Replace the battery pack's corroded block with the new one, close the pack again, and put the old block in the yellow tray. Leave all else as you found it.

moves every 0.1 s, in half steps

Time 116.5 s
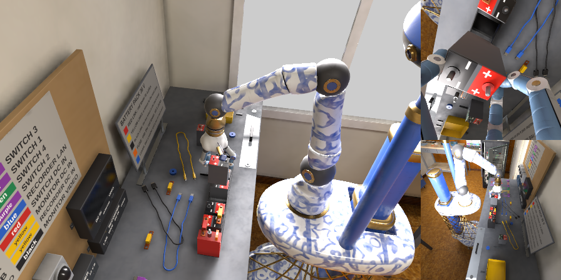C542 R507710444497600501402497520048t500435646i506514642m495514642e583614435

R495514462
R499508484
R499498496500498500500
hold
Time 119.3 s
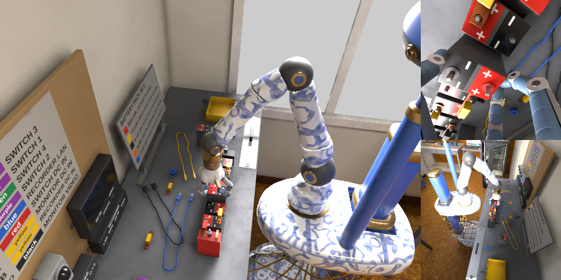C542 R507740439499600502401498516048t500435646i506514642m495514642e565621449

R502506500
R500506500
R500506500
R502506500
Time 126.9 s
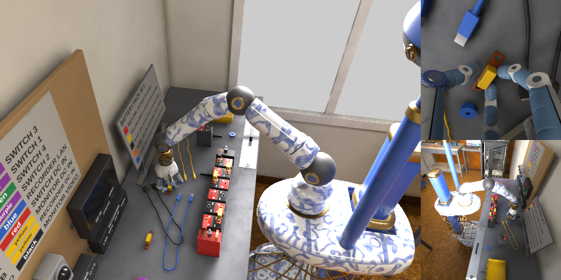C542 R463767466500600500401500516026t500474647i515509647m484509647e530658468

Rt500506500i495497500m505497500
Rt500506500i495497500m505497500
Rt500506500i495497500m505497500
Rt500502499i498499499m502499499
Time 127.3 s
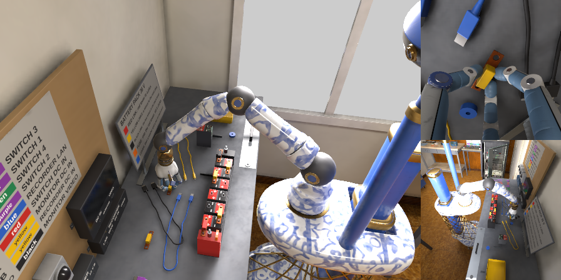C542 R463767466500600500401500516015t500480648i511507648m488507647e530658468

Rt500506497i493496496m507496496
Rt500511495i488492492m512492492
Rt500514493i485490490m515491490
Ri489491492m510492493
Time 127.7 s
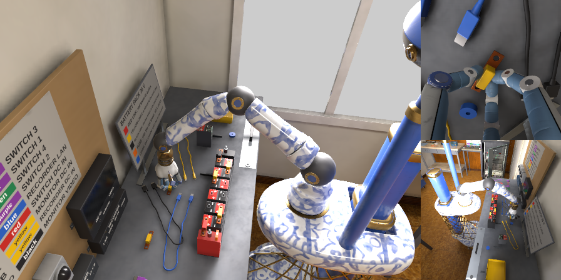C542 R463767466500600500401500516009t500481646i506506645m494506644e530658468

Rt500515493i488491491m510492493
Rt500514494i489490492m509491494
hold
hold
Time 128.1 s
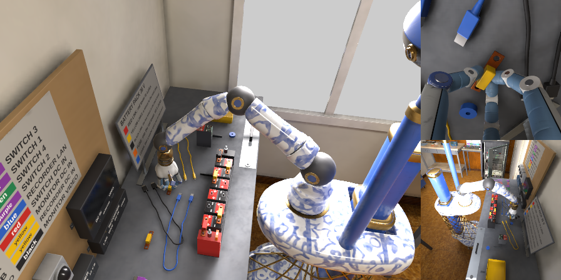C542 R463767466500600500401500516008t500481646i505506645m493506645e530658468

R502488500
R506468497
R518448486
R537432470m508490494
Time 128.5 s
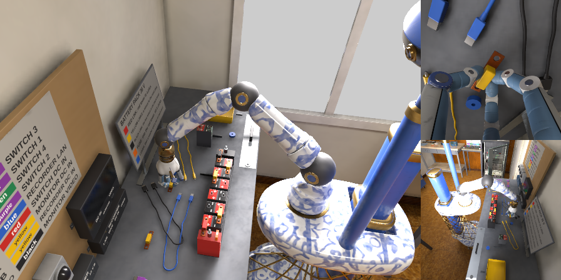C542 R465759464500600500401500516008t500481646i505506645m493506645e533653467

R551424458
R558424454
R558426452
R560428452
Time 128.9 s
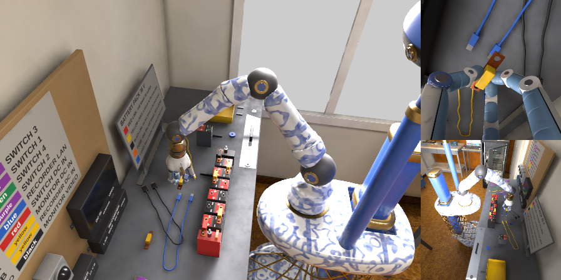C542 R477743454499600500401499515008t500481647i505506644m493505645e544637462

R560428450
R562428451500502498500
R567440446e567450465
R572460441m507490494
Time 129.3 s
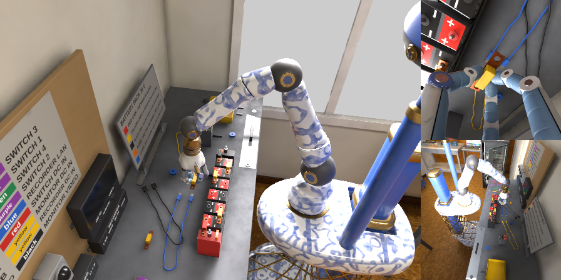C542 R492729443499600500401499516008t500481647i505506644m493505645e559624453

R576482439
R574504439
R554522455
R524534479
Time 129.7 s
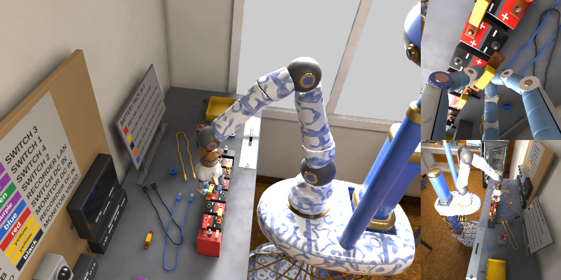C542 R505731432499600501401499516008t500480647i505505644m492505645e568618445

R507528495
R502514500i490490492m506490495
hold
hold
